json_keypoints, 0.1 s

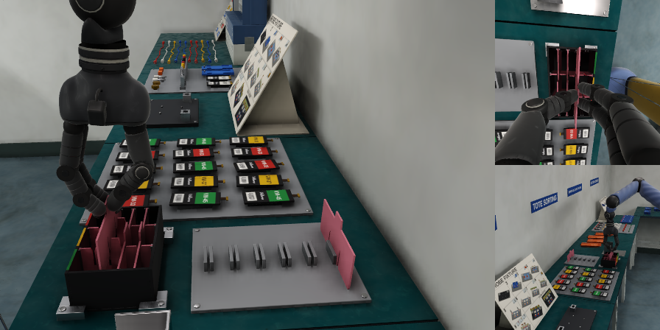R 514 -380 116, -9 0 -100, -98 20 8, 0, tips 0 -9 176, 15 10 178, -15 10 177. Camera 536 -1006 416, 25 89 -39, 96 -27 0
{"arm": {"points": [524.3, -379.9, 235.7, 523.7, -382.1, 115.3, 504.1, -378.1, 117.0], "thumb": [0.0, -9.0, 176.3], "index": [15.2, 9.8, 178.1], "middle": [-15.2, 10.4, 177.4]}}

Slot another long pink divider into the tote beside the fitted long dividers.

{"arm": {"points": [524.1, -380.0, 228.4, 523.5, -382.0, 108.0, 504.0, -378.1, 109.7], "thumb": [0.0, 9.4, 166.9], "index": [15.2, -5.5, 171.2], "middle": [-15.2, -2.9, 171.1]}}
